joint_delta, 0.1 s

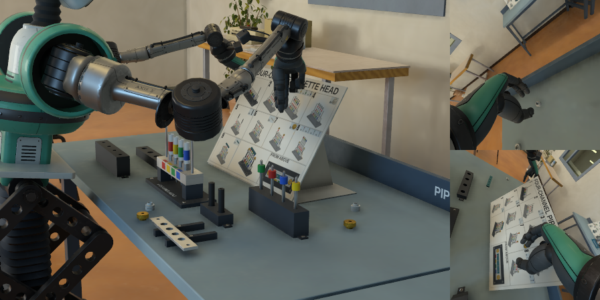R joints 76 51 -45 91 93 -83 -27, 552 -210 219, 1 1 -100, 49 87 1, 33, tips 15 23 124, 24 71 125, 6 71 125, -10 40 66, -22 39 60. L joints 80 38 -55 65 49 -72 29, 706 300 141, 0 0 -100, -99 -16 0, 33, tips 15 -23 125, 24 -71 126, 6 -71 126, -10 -40 66, -21 -39 59. Torso joints 230. Base. Camera -302 -1741 548, 41 88 -24, 91 -42 0

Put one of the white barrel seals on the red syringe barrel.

R500500500500500500500501t499500500i500499500m500500500r499500500l501499499 L479472499415488568472500t500500500l500500500 B500500500
